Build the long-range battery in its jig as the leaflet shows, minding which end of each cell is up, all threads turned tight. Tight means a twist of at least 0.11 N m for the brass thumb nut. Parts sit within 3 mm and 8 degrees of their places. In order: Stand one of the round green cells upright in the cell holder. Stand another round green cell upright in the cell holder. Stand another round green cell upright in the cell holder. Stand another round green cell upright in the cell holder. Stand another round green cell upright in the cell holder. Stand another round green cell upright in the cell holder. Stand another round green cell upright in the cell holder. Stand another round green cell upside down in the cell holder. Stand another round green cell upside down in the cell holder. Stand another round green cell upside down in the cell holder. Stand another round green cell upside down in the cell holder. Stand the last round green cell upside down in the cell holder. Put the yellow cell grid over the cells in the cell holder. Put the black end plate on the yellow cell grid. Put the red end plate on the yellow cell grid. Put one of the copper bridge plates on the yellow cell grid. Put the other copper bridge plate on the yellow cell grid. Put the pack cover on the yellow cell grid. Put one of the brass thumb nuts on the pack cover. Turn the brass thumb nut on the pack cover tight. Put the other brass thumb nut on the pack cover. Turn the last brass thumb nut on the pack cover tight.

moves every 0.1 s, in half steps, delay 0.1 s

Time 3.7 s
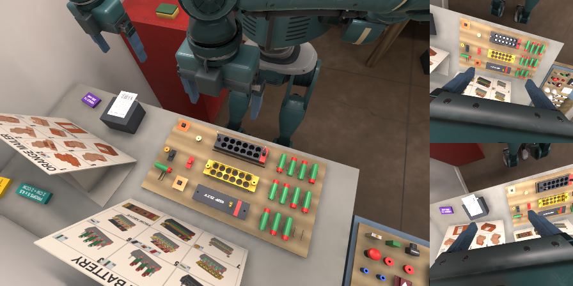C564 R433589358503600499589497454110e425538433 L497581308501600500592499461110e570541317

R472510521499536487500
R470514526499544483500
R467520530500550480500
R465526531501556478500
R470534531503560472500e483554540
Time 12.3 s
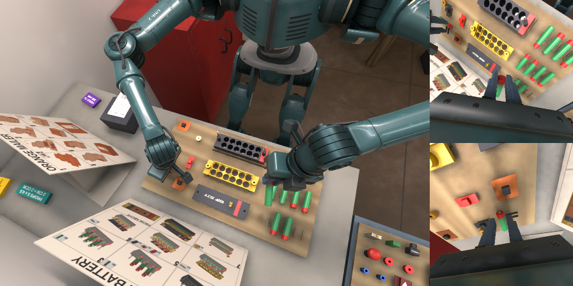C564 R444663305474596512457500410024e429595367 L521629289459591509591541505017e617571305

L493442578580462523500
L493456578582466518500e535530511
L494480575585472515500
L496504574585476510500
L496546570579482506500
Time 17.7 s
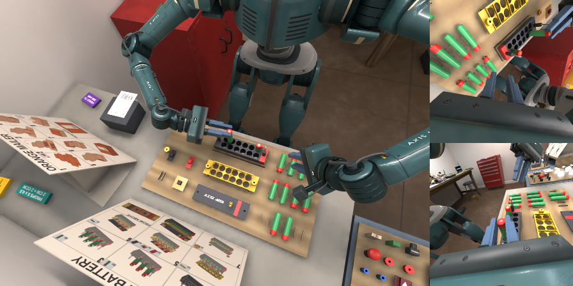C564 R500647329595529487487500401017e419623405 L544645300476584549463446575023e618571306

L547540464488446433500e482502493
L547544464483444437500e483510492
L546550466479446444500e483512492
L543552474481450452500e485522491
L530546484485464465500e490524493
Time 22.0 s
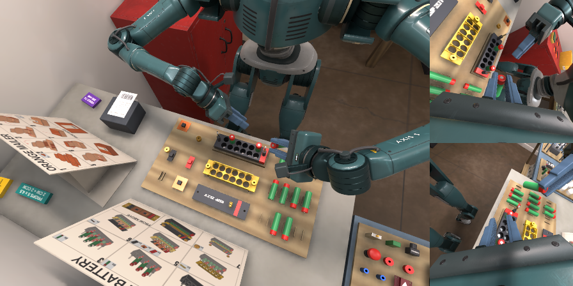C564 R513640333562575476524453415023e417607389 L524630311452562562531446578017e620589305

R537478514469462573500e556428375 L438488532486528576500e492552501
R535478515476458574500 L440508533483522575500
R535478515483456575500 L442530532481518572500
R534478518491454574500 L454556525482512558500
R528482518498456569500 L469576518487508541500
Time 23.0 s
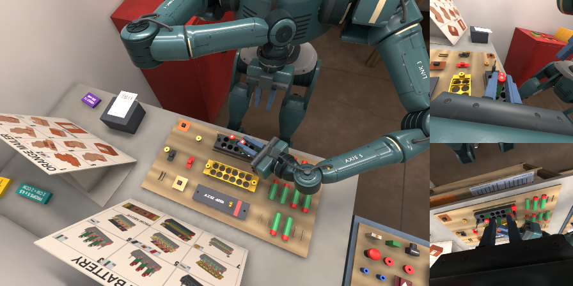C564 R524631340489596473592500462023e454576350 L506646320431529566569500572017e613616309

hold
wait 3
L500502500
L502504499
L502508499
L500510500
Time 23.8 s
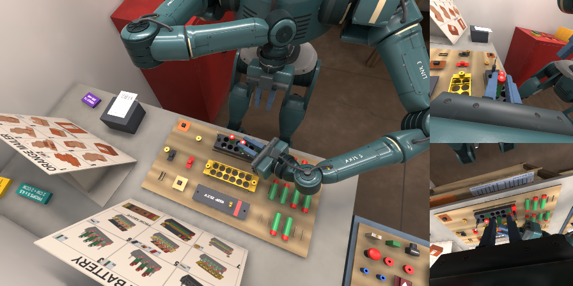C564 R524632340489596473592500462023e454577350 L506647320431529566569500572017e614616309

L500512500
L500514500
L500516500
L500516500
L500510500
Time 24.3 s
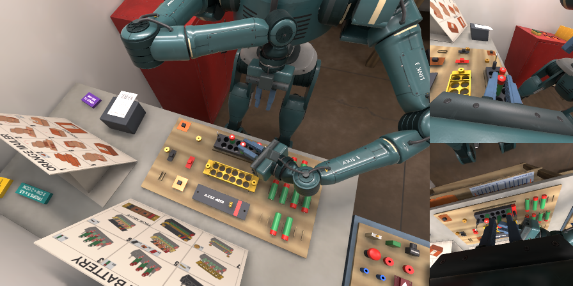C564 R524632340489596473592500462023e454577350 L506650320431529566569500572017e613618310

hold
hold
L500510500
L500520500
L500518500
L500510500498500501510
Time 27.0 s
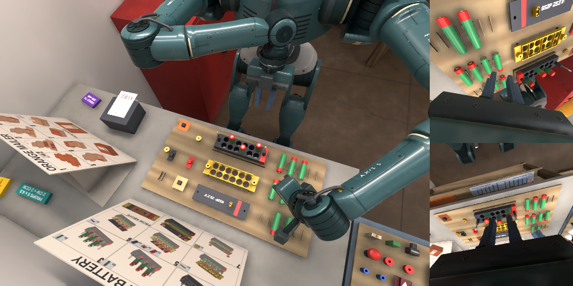C564 R524632340489596473592500462023e454577350 L534653280493591540431467564023e595579299

L536536458479454452500
L527538473482466469500
L516534486487480482500
L509522496494490492500
hold
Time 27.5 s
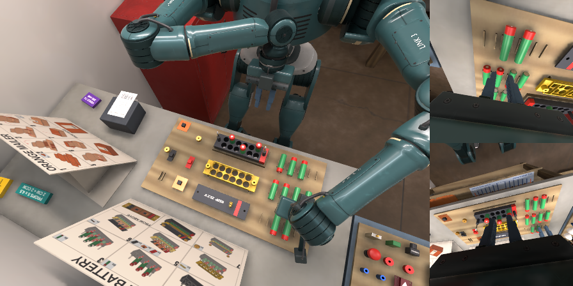C564 R524632340489596473592500462023e454577350 L541661272512596527408500540023e589580299

hold
hold
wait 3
L499508503
L501518506
L502526510501502502500
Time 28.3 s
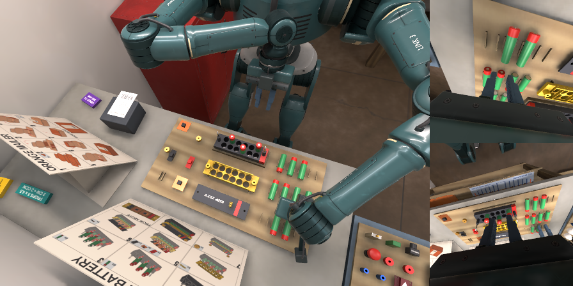C564 R524632340489596473592500462023e454577350 L541664272512596527408500540023e589580299

L503528507e508520499
L503526507500500500500e505524498
L502520505e502514499
L502512504
hold
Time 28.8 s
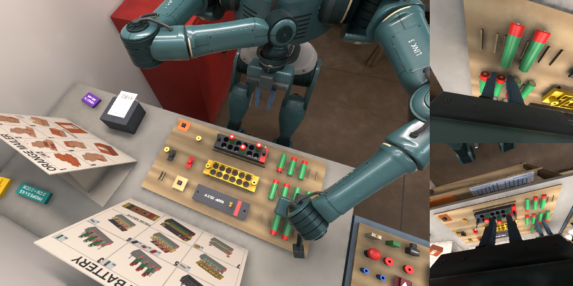C564 R524632340489596473592500462023e454576350 L542669274512596527408500540023e590584299

hold
hold
L500500500500500500477
hold
hold
hold
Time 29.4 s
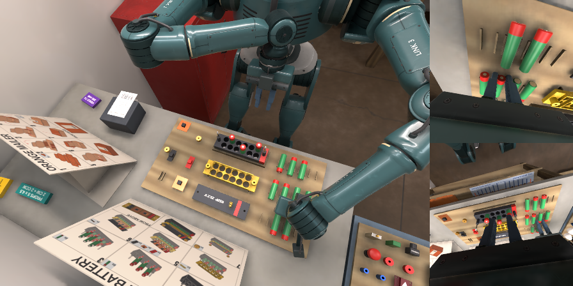C564 R524632340489596473592500462023e454576350 L542669274512596527408500540017e590584299

hold
hold
L498480501501502502500
L496458506502504505500
L487436519508516518500
L477426537515530533500
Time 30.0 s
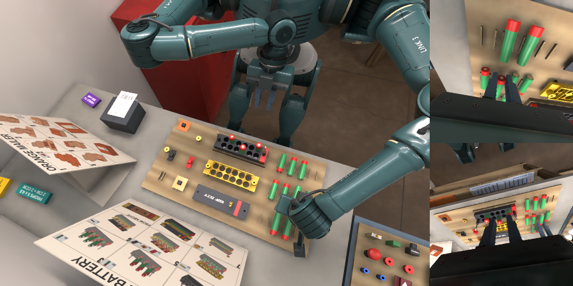C564 R524632340489596473592500462023e454576350 L541662276507596529411494545017e594580299

L466418552517544549500
L458418562516552561500
L455424566512554567500
L456432568507552569500
L456440568501548572500
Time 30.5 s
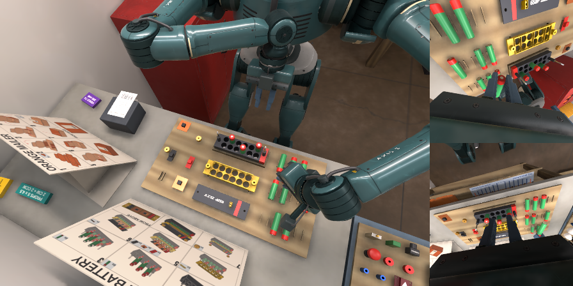C564 R524632340489596473592500462023e454576350 L530642292474587543455450574017e610580302

L456444568497546573500
L456450568492544576500e543534514
L455458566487540576500
L455468566481534576500
L456480568478530578500
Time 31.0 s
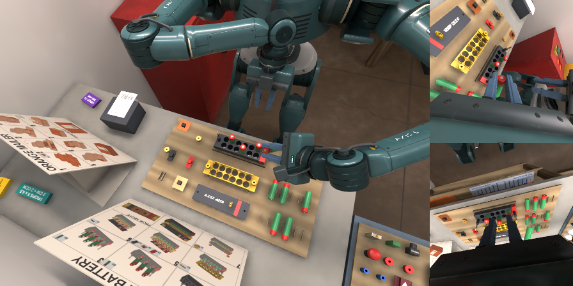C564 R524632340489596473592500462023e454576350 L519629309441562552523451584017e622589306

L456498568474526579500
L458520564470522577500
L466554552473514562500
L476578539481508546500
L488576523489504525500e493560518
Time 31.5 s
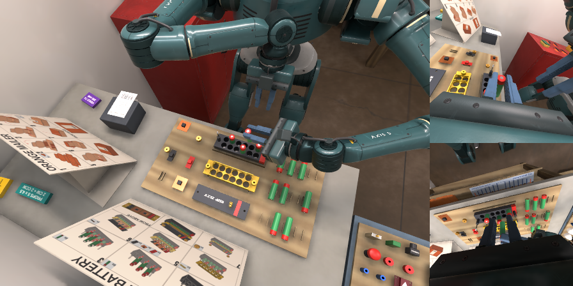C564 R524632340489596473592500462023e454576350 L509638324421531553555496583017e625611312

L495556509493502510500
L499530503497500503500
L501512502
hold
hold
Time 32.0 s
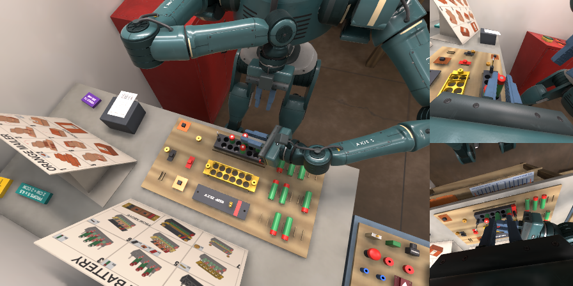C564 R524632340489596473592500462023e454576350 L508646325420528553556501583017e624616313

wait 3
L499502498499500498500
L499504498
L499508498
L500510500
L500512500
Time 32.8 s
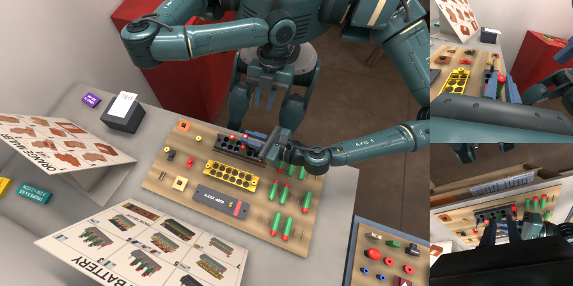C564 R524632340489596473592500462023e454576350 L508647325420529553556501583017e624616313

L500514500
L500516500
L500514500
hold
hold
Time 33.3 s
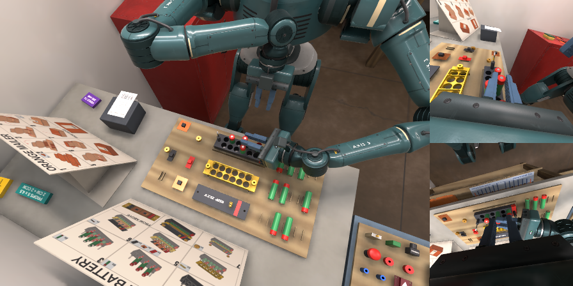C564 R524632340489596473592500462023e454576350 L508650325420529553556501583017e623618314

hold
L500500500500500500510
L500500500500500500506
hold
hold
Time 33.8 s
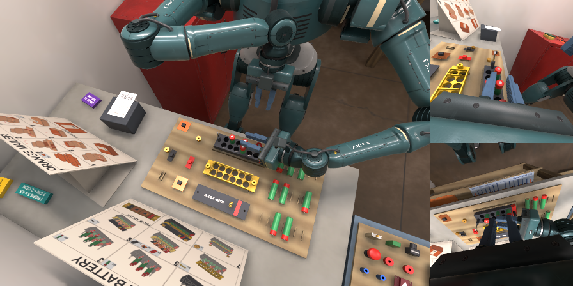C564 R524632340489596473592500462023e454576350 L508650325420529553556501583023e623618314

L503492497503498497500
L507478490506498489500
L516470473512496473500
L531474451521492454500
L543484433526486436509
L550494425529480426500
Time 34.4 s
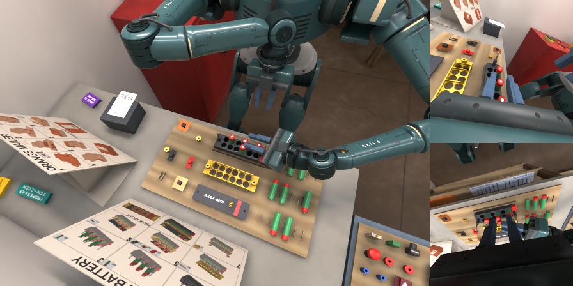C564 R524632340489596473592500462023e454576350 L513645318427543553549477584023e623605309

L551500423527472422500
L553506422524466421500e470430476
L553510422520462421500
L553514422515460421500
L552518425510456423500
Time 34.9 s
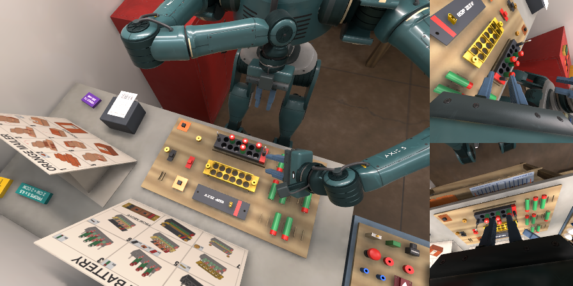C564 R524632340489596473592500462023e454576350 L527646297454574549493442581032e616588303

L554522424504452426500
L554526424498448426500
L554530424493446429500
L552536431488448433500
L549542439485450441500e442488493
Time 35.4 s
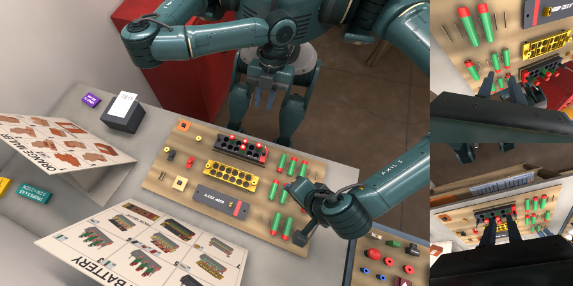C564 R524632340489596473592500462023e454576350 L541652277491593537427469560032e602580300

L540542452484460454500
L527540473487474471500
L516534491493488484500
hold
L500504500497500499500
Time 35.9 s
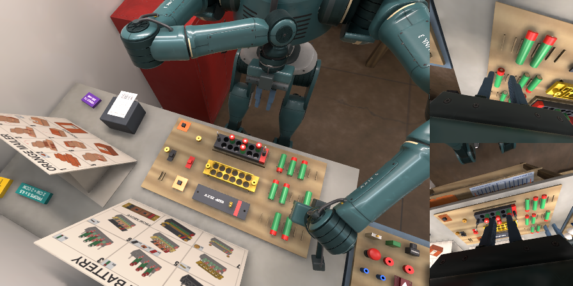C564 R524632340489596473592500462023e454576350 L549662269512595528408500540032e595581299

L500500500
L500500500500500500500
hold
hold
L500500500
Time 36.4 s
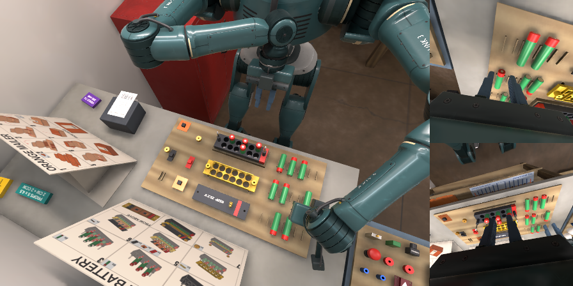C564 R524632340489596473592500462023e454576350 L549662269512596527408500540032e595581299

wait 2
L501510502
L502520504
L503526507
L501526508
L503524507
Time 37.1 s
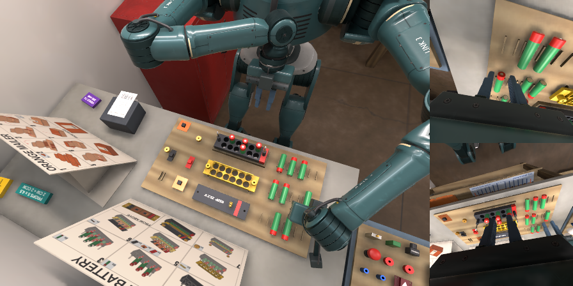C564 R524632340489596473592500462023e454576350 L550667270512596527408500540032e595583299

L502520505
L502514504
hold
hold
L500500500500500500468
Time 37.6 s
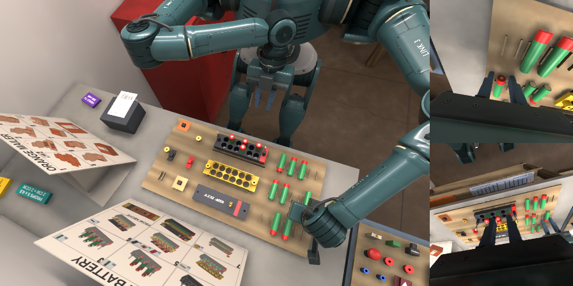C564 R524632340489596473592500462023e454576350 L550670271512596527408500540032e595584299

hold
hold
hold
hold
hold
L499480503501502502500
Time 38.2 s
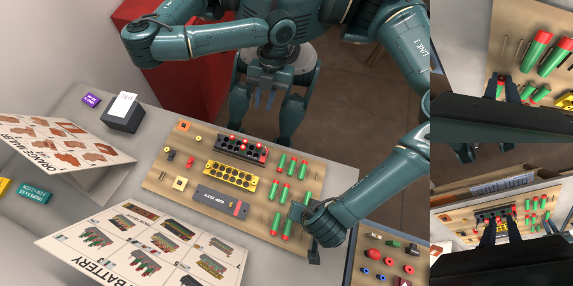C564 R524632340489596473592500462023e454576350 L550670271512596527408500540017e595585299

L493460505504506505500
L479444518510520513500
L465438535519536524500
L452436550527550536500
L444438557530558544500
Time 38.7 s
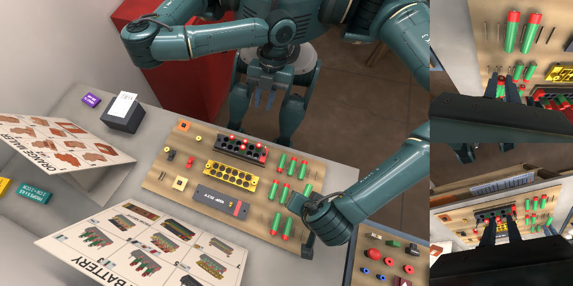C564 R524632340489596473592500462023e454576350 L543656277503593537422479559017e598581300

L439444560529562551500
L437450561527560556500
L440454562524558559500e492516497
L440458562520556561500
L439460560518552564500
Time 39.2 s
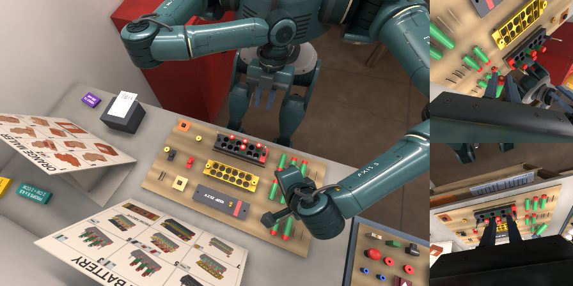C564 R524632340489596473592500462023e454576350 L527642293486579560484439577017e597584299

L440464562517550567500
L440468562514546570500
L440474562511542574500
L439478560507538576500
L439484560504534577500
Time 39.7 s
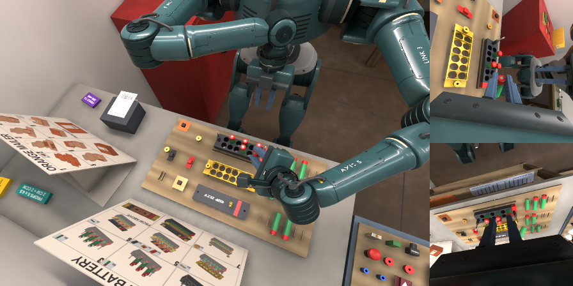C564 R524632340489596473592500462023e454576350 L511634309470557577555445562017e595596300

L439494560503530580500
L443508560503526580500e480564513
L449530553499520572500
L458548543497514558500
L475554527498508536500
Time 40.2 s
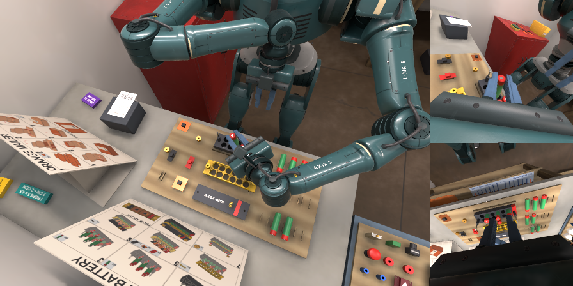C564 R524632340489596473592500462023e454576350 L497639324458532585589494546017e590613304

L490548511498504516500
L499528503
L500510500
hold
L500500500
hold
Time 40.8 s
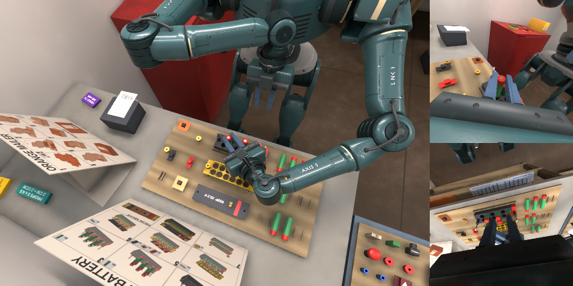C564 R524632340489596473592500462023e454576350 L496646325458529586590501544017e588617306

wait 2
L502502499
L504504498502498499500
L504508498
L502510499
L500512500
L498514501
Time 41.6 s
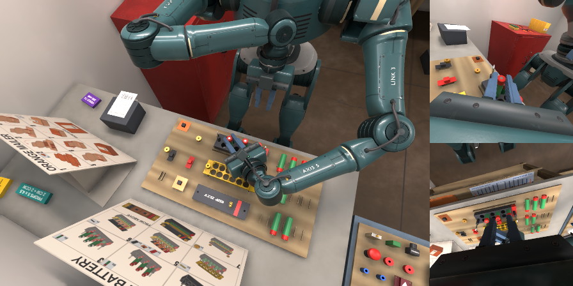C564 R524632340489596473592500462023e454576350 L496647325457529585589500545017e588618306

L500518500
L500516500
L500510500
hold
hold
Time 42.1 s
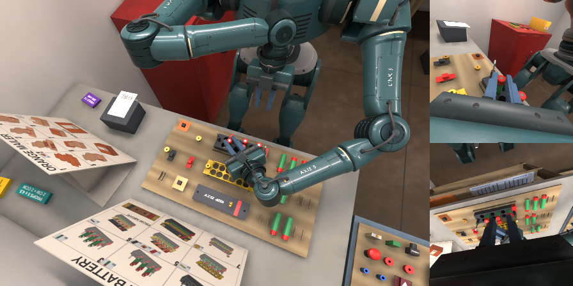C564 R524632340489596473592500462023e454576350 L496651325457529586589500545017e587620307

hold
L500504500
L500508500500500500510
L500508500500500500506
hold
hold
